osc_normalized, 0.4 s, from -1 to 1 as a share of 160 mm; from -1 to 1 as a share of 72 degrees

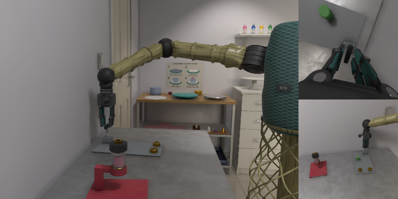R 730 -603 113, 0 -1 -100, 70 -71 0, 30. Camera 1332 584 448, -58 -80 -16, -81 59 1

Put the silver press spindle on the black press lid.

[0.000, 0.002, -0.094, 0.000, 0.000, 0.000, 0.47]
